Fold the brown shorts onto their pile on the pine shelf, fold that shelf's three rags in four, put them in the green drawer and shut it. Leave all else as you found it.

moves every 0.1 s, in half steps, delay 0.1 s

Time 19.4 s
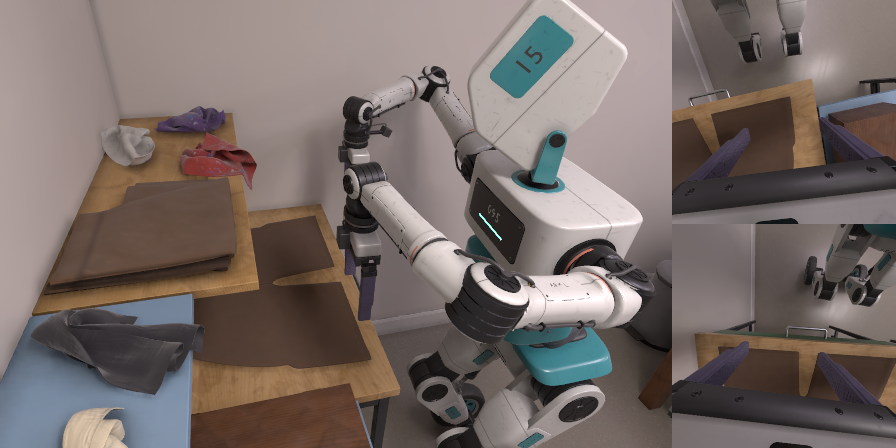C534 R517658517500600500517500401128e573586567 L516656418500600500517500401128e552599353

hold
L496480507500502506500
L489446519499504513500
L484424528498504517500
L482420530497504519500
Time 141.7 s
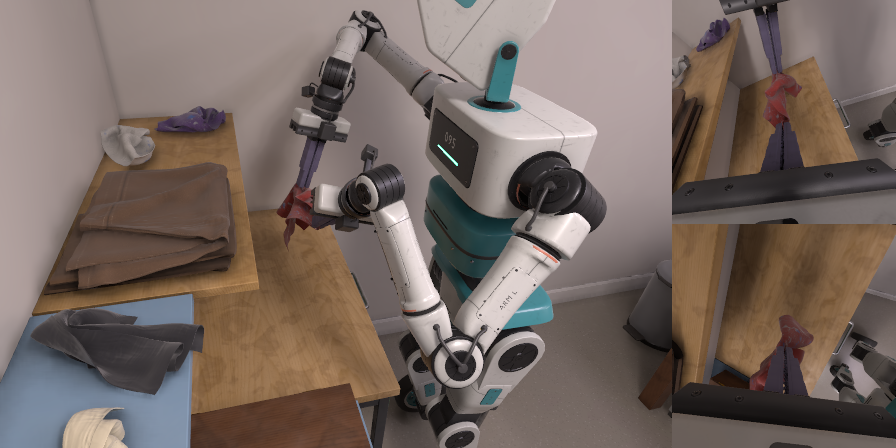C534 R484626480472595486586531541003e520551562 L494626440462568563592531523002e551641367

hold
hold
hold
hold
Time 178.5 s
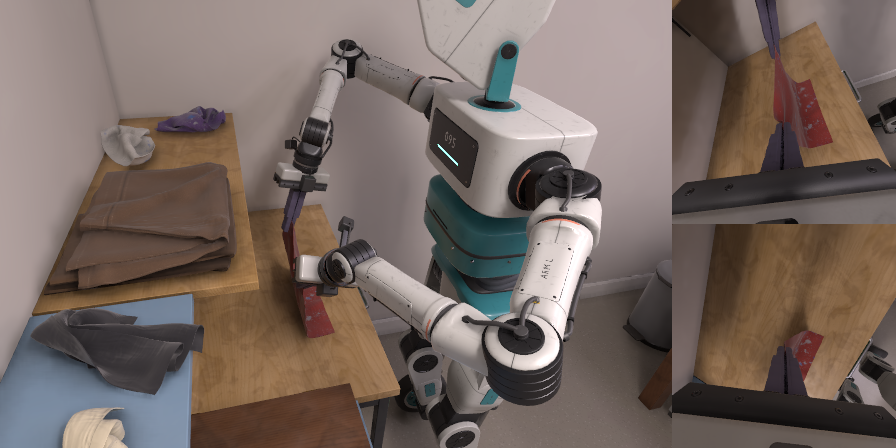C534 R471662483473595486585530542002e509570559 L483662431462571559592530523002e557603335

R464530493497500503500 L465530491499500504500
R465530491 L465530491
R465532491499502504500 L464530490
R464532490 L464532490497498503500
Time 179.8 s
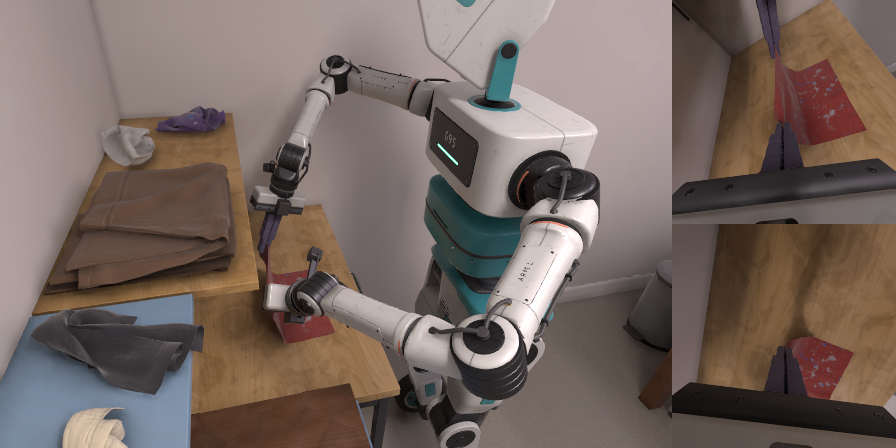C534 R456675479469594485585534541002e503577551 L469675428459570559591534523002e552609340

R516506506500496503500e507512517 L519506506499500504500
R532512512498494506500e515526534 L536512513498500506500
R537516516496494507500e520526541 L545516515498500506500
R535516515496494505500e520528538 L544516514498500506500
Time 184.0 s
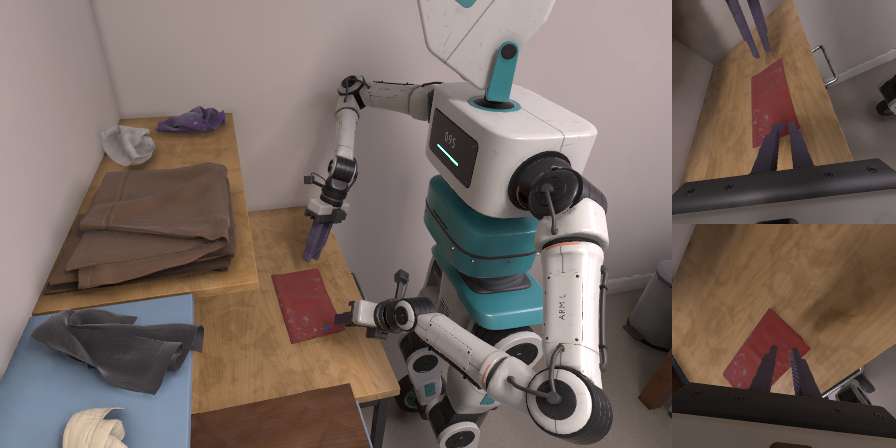C534 R488687486471593477555535575026e516595570 L510691433451566557587545522018e582626334

R502492470513468498500 L516474482504502498500
R502494467511468499504e467484458 L514472483504502498500
R500494466513468501500e466482454 L513472482504502498500
R502496467514468499503e467484453 L511472481505502497505
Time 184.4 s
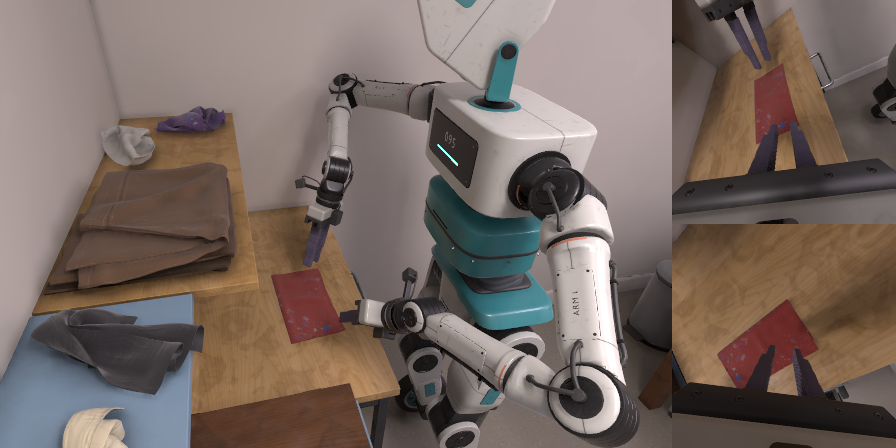C534 R488686480477595480538528588033e511593564 L513685430453565559587543522023e584620330

R501500469514468499500e470486452 L511472481505502497500
R497502470513468501504 L511472481504502498503
R495504469511468499500 L511470481504502498500
R492508469511470499503 L511474481505502497503
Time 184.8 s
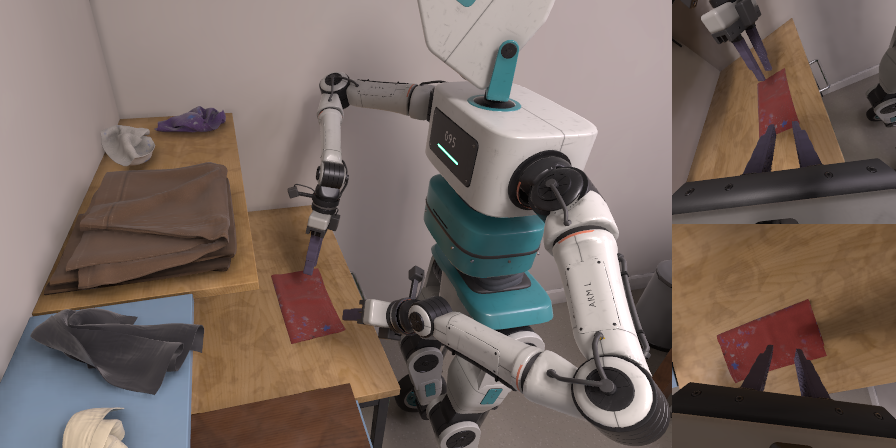C534 R488686472482597485511517598040e503589551 L516678425455564562589541522031e588609326

R489508470513470501500 L510474479507502495500
R488512468514468499503 L510474479507502495503
R486514467514468499500 L510472479505502497500
R485518466513468501504 L508474478505502497503
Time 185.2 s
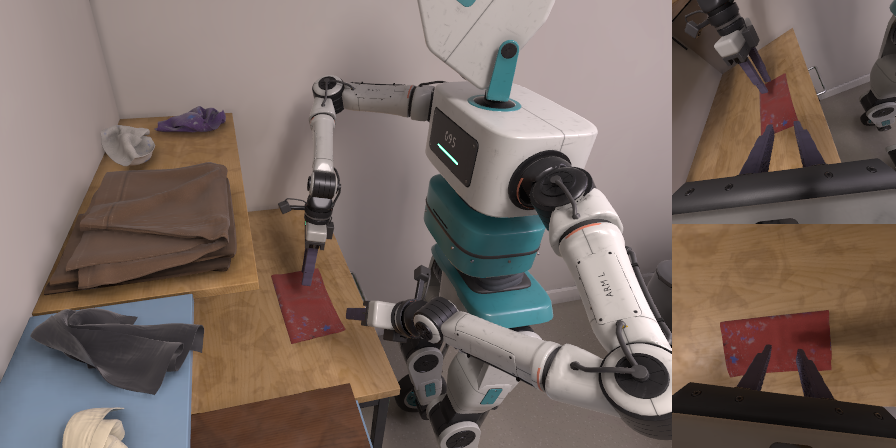C534 R485689465486599492488506599046e498589538 L518672420458562566590537523037e592601323

R483520464513468501500 L508474478507502495500
R487516473508476499500 L504480483505502497500
R495506488503488500500 L502490491
R498500499
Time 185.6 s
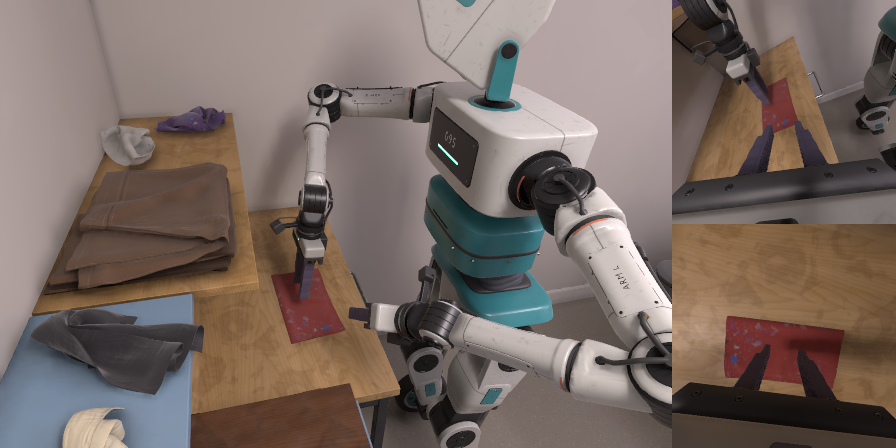C534 R483692460487599496470500595050e496591529 L519668416460561568591534523040e596597323

hold
hold
R502500507e500494503 L499504504501490493500
R504500517500500503497e501488511 L496508510501480487500
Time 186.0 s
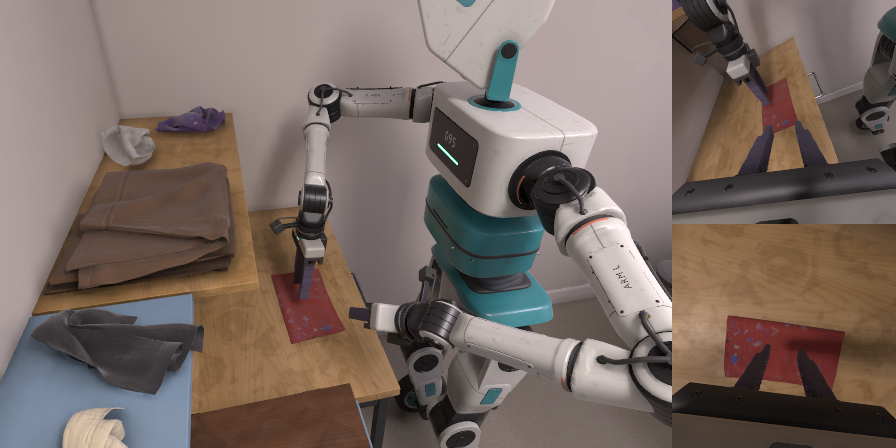C534 R483692460487599496470500595050e496590530 L519669416459562567591532526040e596597323

R504500520 L495508512499476489500
R506500518499500502500 L495508512499474489500
R506500518499502502500 L494506510501472487500
R506502518500500503500 L494508510501474487500
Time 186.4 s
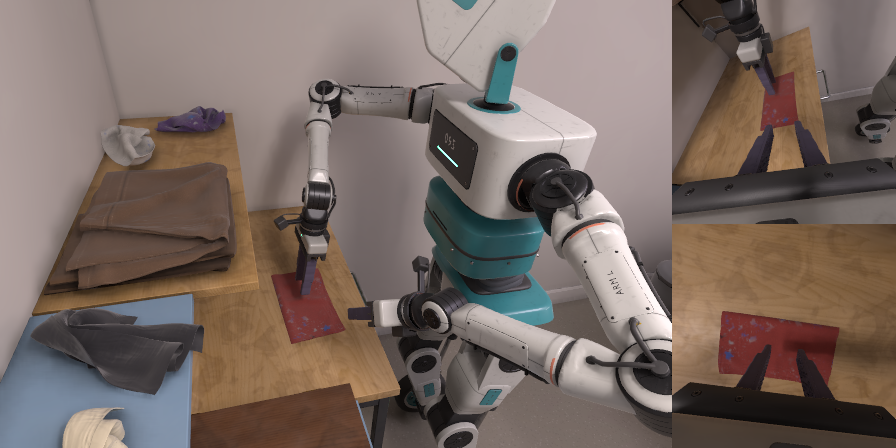C534 R484692464485599495471500596047e497589534 L518670419453566559587524543040e593602323

R506502518500500503500 L495510509501474487500
R506500518500500503500 L495512509499474489500e478528510
R504500517500500503500 L494512510499474489500e474530512
R504502517499500502497 L495512512501474487500e473536513
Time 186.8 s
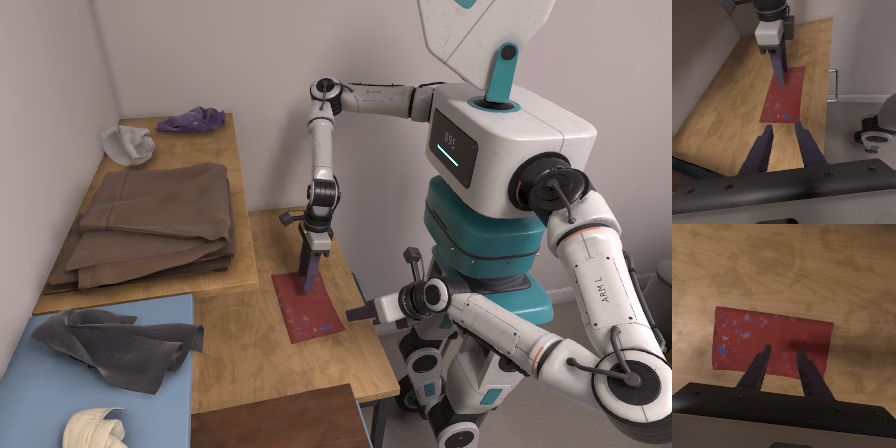C534 R485692468483598495470500596047e498588537 L517673421449571549579517559040e589608325

R506502518499500502500 L495514512501474487500e473542516
R506500518 L495514512499474489500e470542519
R507500517500500503496 L496512510499474489500
R504502517499500504500 L498514511501474487500
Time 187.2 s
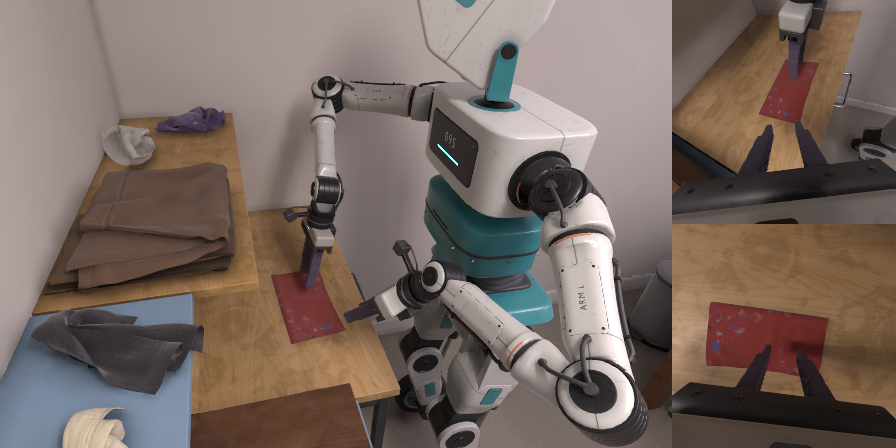C534 R486692472481598494470500596043e499588541 L516676424447575539567510573040e582617330

R504502517 L497514513501474487500
R505502515499500502500 L497514513499474489497
R507502517 L497516513499476489497
R507502517500500503500 L497516513501476487500
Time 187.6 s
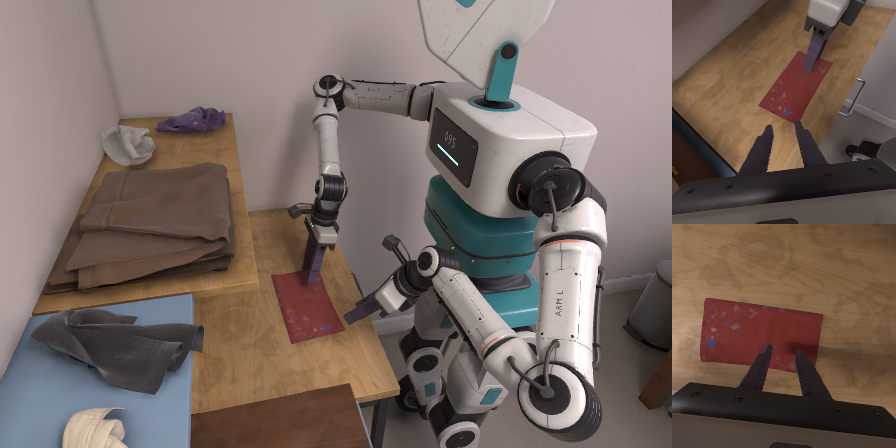C534 R487693476479598493470500596043e500589545 L515679427447580528552504585037e575627337

R505502515500500503497 L497516513499474486500
R505502515500500503500 L497516513498474487500
R505502515499500502500 L497518513499476489500
R505504515 L497518513499476489500
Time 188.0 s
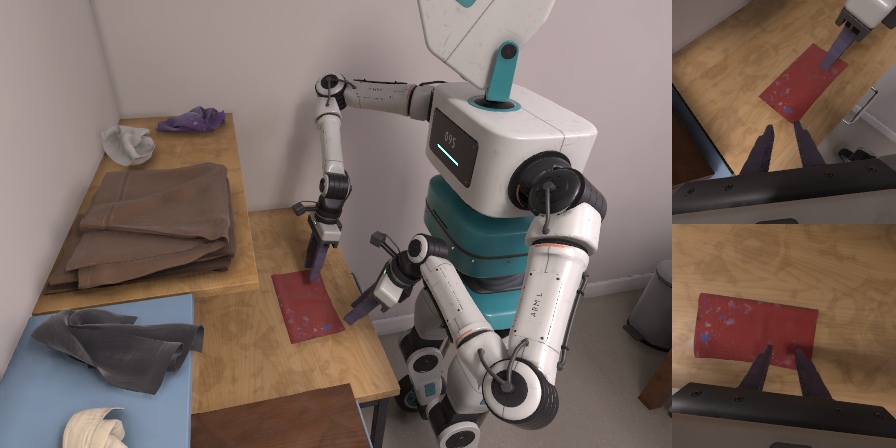C534 R489693479477597493470500595043e501589547 L514682429451585519537501593037e570634344

R505504515 L495518515501474487500e468526543
R507506517 L494520516501474487500
R507506517500500500496 L493520515499476489500
R505506515 L493520515499476489500e470514540
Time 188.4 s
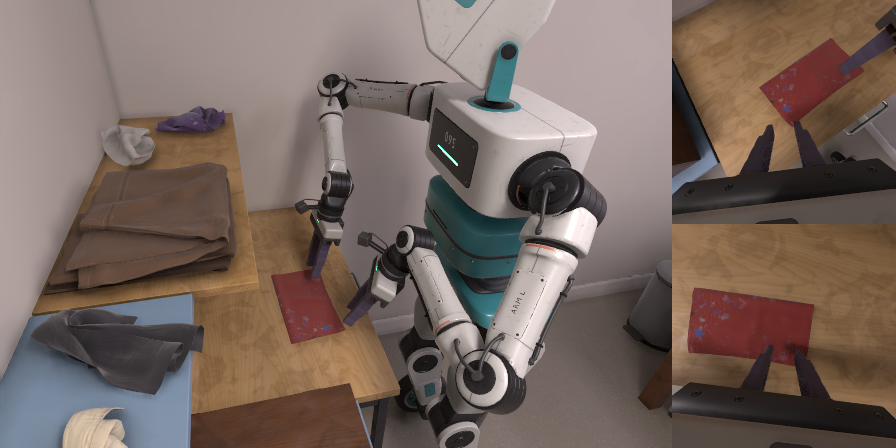C534 R490694483477597493470500596039e503590552 L513687433457590509516498599037e562641356

R505508515 L493522515501474487500e463502537
R507510514e508512515 L491524516501474487500e460496534
R507510514 L493524518499476489500e461494535
R507510514 L493524518499476489500e463494534
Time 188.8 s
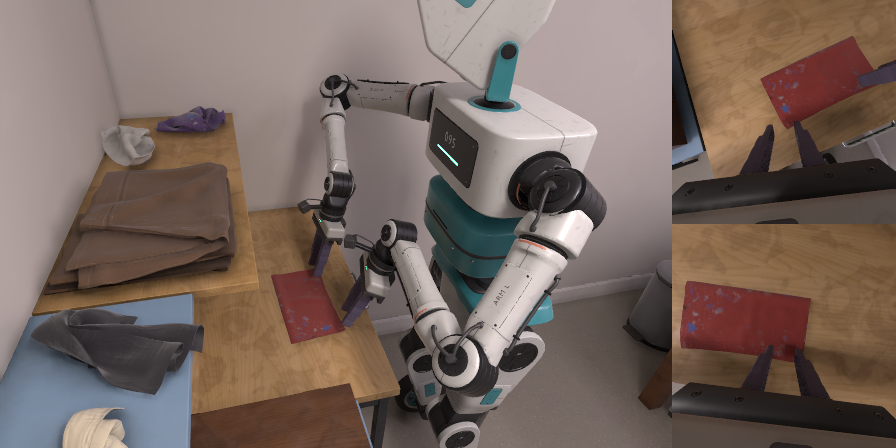C534 R491696486477597493470500596039e505591555 L511692437464593501496498600037e554641364

R508512515500500500497 L491524516501474487500e465492534
R507512514 L491524516501474487500e467490532
R507512514 L490524518501476487500e468490533
R507510514e511516515 L491524516499478489500e472490532
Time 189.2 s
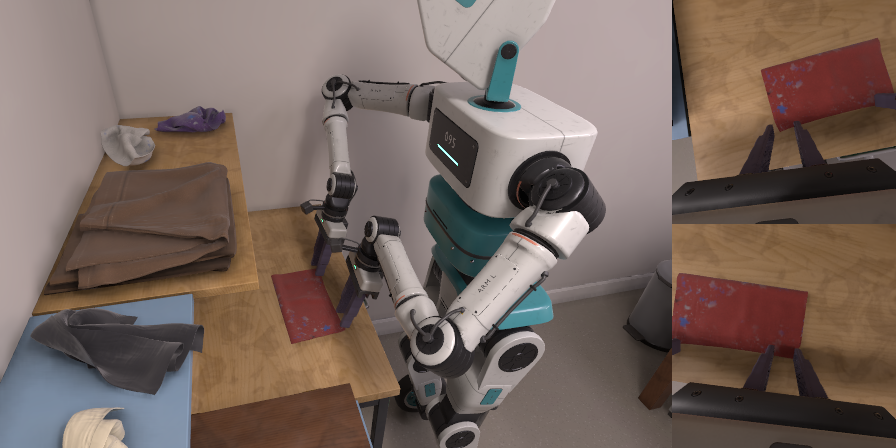C534 R493699489477597493470500596036e506593557 L509698440474596495477499597037e546639372

R502506510 L496514510500486494500e484494518
hold
L500500500
hold
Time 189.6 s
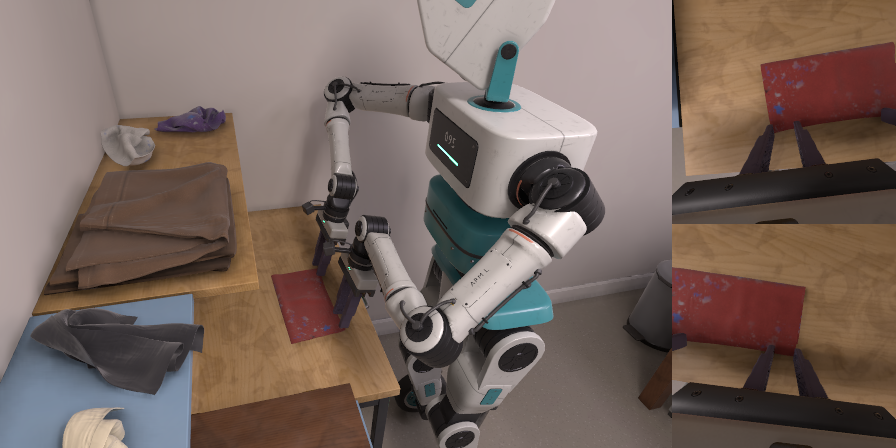C534 R493699490477597493470500596036e507594559 L509699442477597493470500596037e544639374

hold
hold
R498506499504500493500 L498508499502500491500
R495514496505500485500 L496514499506500484500
R494516495504500483500 L492516501507500482500
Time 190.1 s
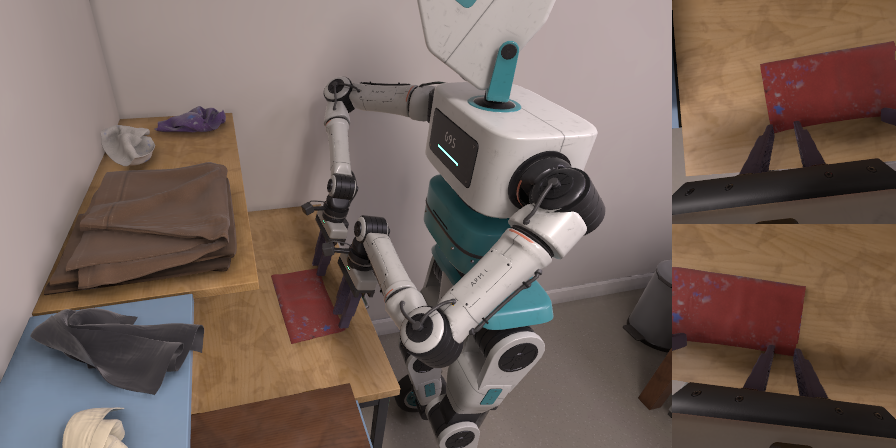C534 R493700490481598494470500596036e506594557 L508701441481598494470500596037e544638374

R495514496506500484500 L494514500504500483500
R497508497504500490500 L497508500
R498502499500500497493 L499502502501500498493
R503500497 L500500503
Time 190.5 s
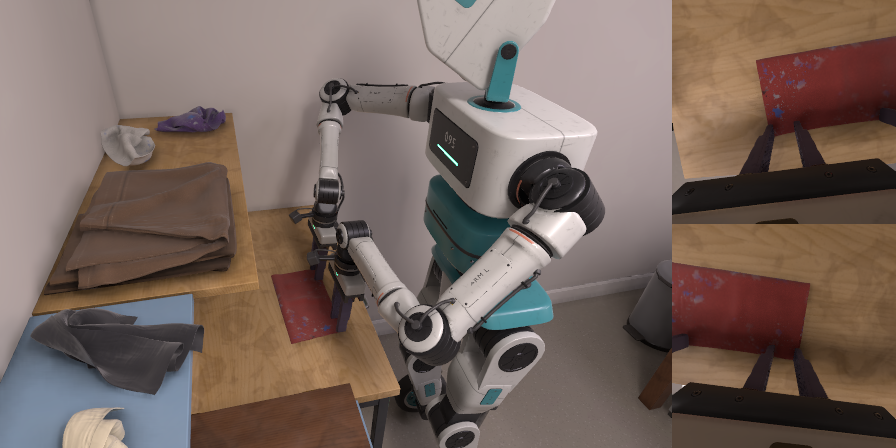C534 R492703489490600497471500596036e504594554 L507703442490599497471500596037e543638375

R502500494500500500490 L499500504502500501490
R501500493498500499500 L498500506
R501500493496500499491 L498500506503500500490
R501500496496500499500 L499500507504500501500
